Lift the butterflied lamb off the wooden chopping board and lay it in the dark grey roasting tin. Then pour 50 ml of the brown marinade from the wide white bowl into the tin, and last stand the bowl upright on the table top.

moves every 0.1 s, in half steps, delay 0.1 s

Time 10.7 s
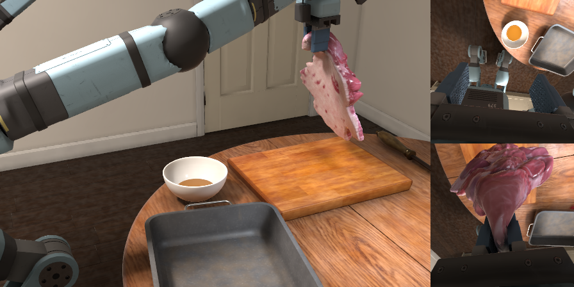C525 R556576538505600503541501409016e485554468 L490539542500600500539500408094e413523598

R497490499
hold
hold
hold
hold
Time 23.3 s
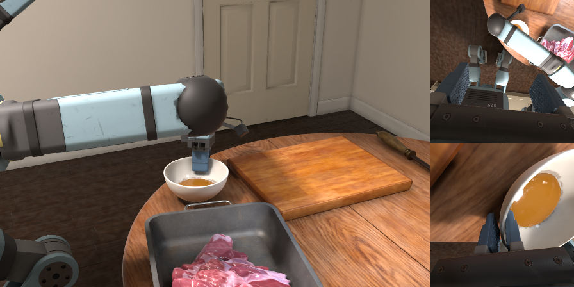C525 R491651536497596471488471405013e493577453 L490539542500600500539500408094e413523598

R500486500
R500468500e499476496
R500448500
R500432500
R500426500
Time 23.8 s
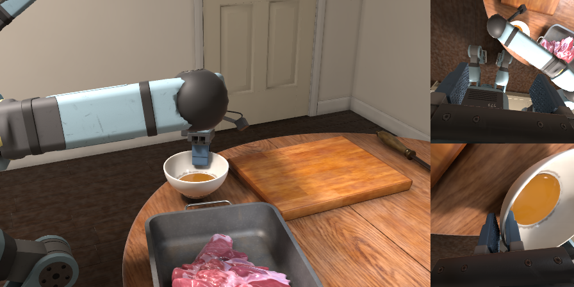C525 R491645536497596473488472405013e492573452 L490539542500600500539500408094e413523598

R500430500
R500444500
R500460500e496474500
R500478500
hold
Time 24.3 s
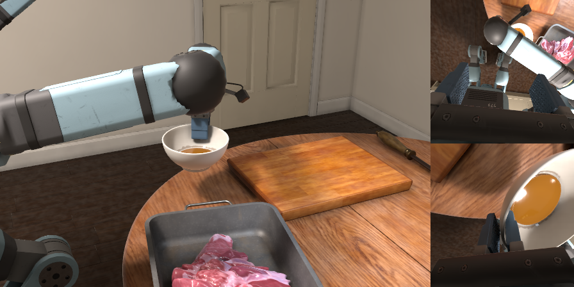C525 R491629536497596473488472405013e492565450 L490539542500600500539500408094e413523598

hold
hold
hold
R498498501496500501500
R507498491
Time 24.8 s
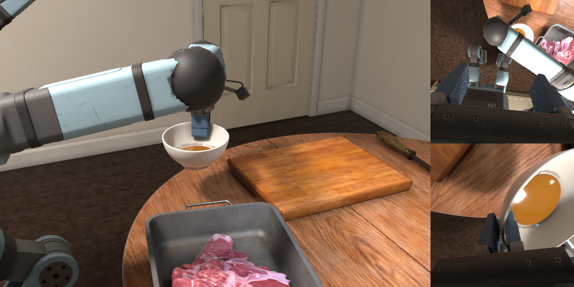C525 R491628536497596473488472405013e491565450 L490539542500600500539500408094e413523598

R525496471499500498500
R541494452504500499500
R552492436506500500500
R556488430512502497500e501496416
R555484433516502498500e497498405
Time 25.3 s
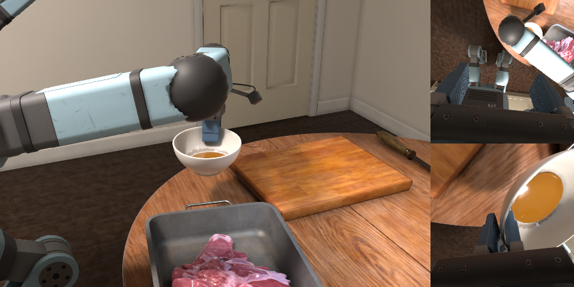C525 R499627526497597475488475404013e492565439 L490539542500600500539500408094e413523598

R550480437521500498500e492502404
R547480440525500497500e488504404
R546478441528500495500e483508403
R543476444529500497500e480516405
R535478452527500498500e478516418
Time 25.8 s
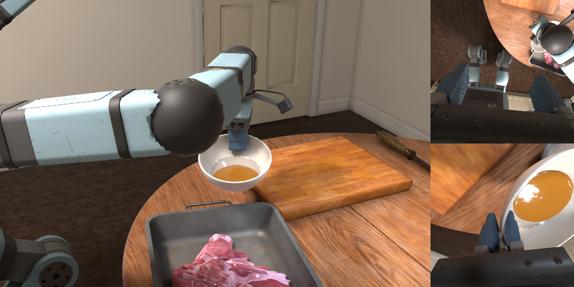C525 R512623510500600496487496401013e490567412 L490539542500600500539500408094e413523598

R526482462526500496500e478516427
R515484473525502497500e478514440
R505486481525502497500e479514448
R499488487521500498500e482516455
R500490489516500498500e486516465
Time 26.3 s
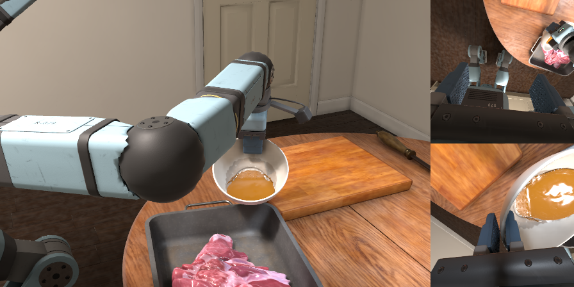C525 R520618499504596527487527405013e484572393 L490539542500600500539500408094e413524598

R499494492514500499500e486508471
R499494492513500499500
R499492492510500498500
R497492493508500499500
R497494493510500498500
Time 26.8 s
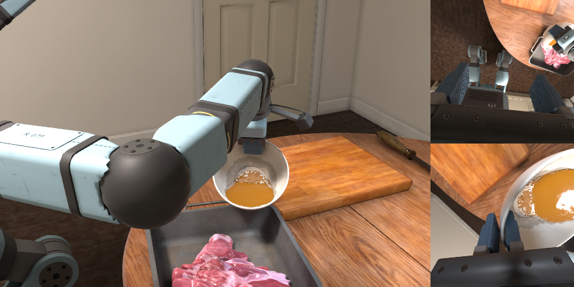C525 R519617497506592540488540409013e480575385 L490539542500600500539500408094e413523598

R499494492510498498500
R499494492511498500500
R499492492511500500500
R499492492510500498500
R499492492510500498500
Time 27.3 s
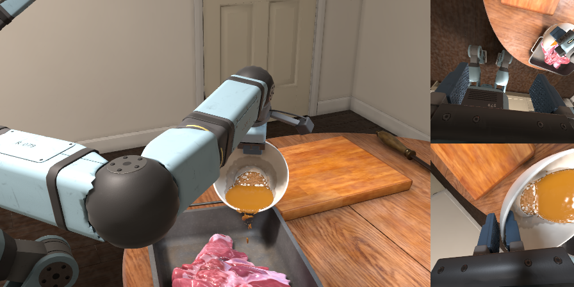C525 R519616494506586550489551415013e477577379 L490539542500600500539500408094e413523598

R498492490510500498500
R498492490510500498500
R498490490510500498500
R497492493508500499500
R498494494504500500500
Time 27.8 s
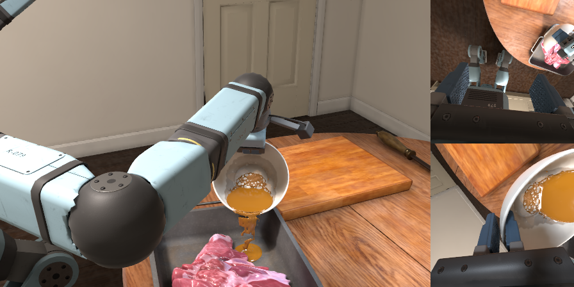C525 R519614492508580559490560420013e473580374 L490539542500600500539500408094e413523598

R499496496503500501500
R499498498502500499500
R499498498502500499500
R499496498503500501500
R499496496503500501500
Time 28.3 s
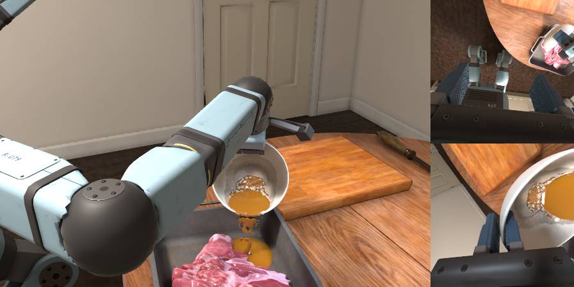C525 R519613491508578562490563423013e472580372 L490539542500600500539500408094e413523598

R500496496504500499500
hold
R499496498
R497496499500500500500
hold
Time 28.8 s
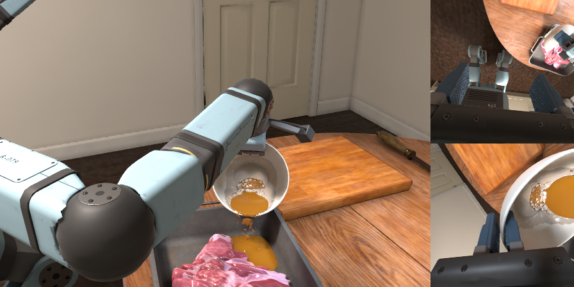C525 R519613491508576564490565424013e471581371 L490539542500600500539500408094e413523598

hold
hold
hold
R500498500
hold
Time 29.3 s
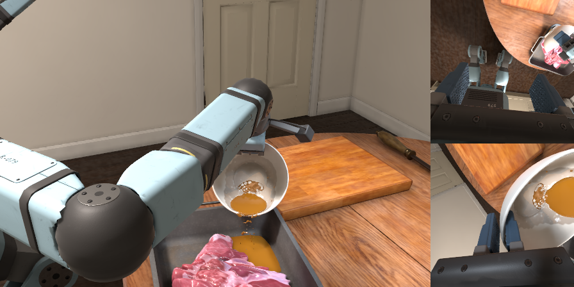C525 R518613490508576564490565425013e471581371 L490539542500600500539500408094e413523598

R498498501
hold
hold
R500498500
hold
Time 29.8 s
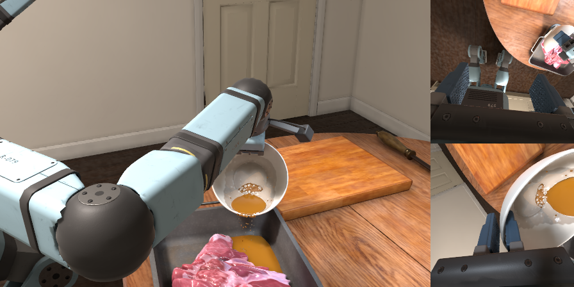C525 R518613491508576564490565425013e471581371 L490539542500600500539500408094e413523598

hold
hold
hold
hold
hold
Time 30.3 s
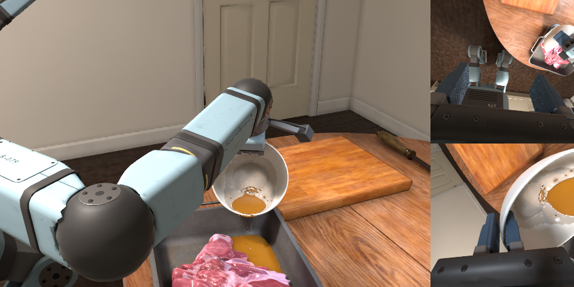C525 R518613491508576564490565425013e471581371 L490539542500600500539500408094e413523598

hold
hold
R500502506492500501500
R501506513482500503500
R502510521474500504500
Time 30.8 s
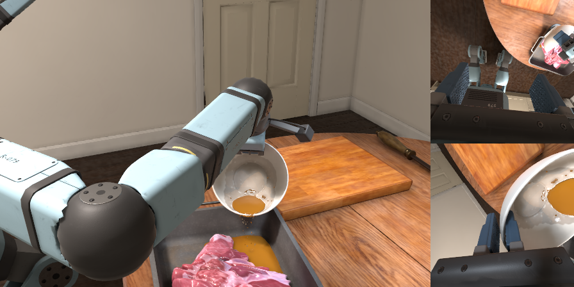C525 R518613491508577564490564424013e472581372 L490539542500600500539500408094e413523598

R503514525469500504500e535470555
R503514525465500503500e536466563
R502512523463502504500
R502510521463502504500
R499510520465500503500
